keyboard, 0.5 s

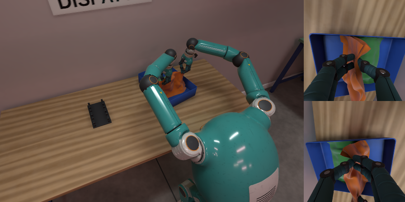R 230 805 1071, -10 98 16, 55 18 -82, 0, tips 0 -9 145, 12 4 146, -12 4 146. L 89 823 972, -10 98 15, -56 -18 81, 0, tips 0 11 145, 12 -7 146, -12 -5 147. Base. Camera 977, 1 72 69, 100 -1 0

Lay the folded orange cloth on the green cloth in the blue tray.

R> a13 f11 w19 i2 j1 L> a12 f10 w14 i2 j1
